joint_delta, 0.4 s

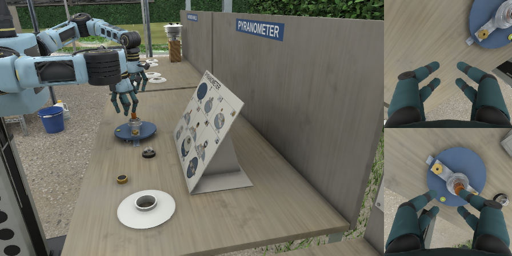R joints 90 14 -93 100 -91 87 -36, 396 28 116, 1 0 -100, 53 -85 1, 38, tips 18 -27 132, 19 27 130, -19 26 131, -19 -26 131. L joints 117 48 -119 107 -75 77 -87, 462 200 150, 0 0 -100, -76 -65 0, 30, tips 19 24 131, 19 -23 131, -19 -23 131, -19 23 131. Torso joints 722. Base. Camera 369 -1072 498, 25 88 -41, 96 -28 -3

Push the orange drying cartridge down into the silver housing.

R479497483487486481490488t500500500i500498502m500500500r500500500 L498497501493502501495501t500499500i500500500m500500500r500500500 T499 B500500500
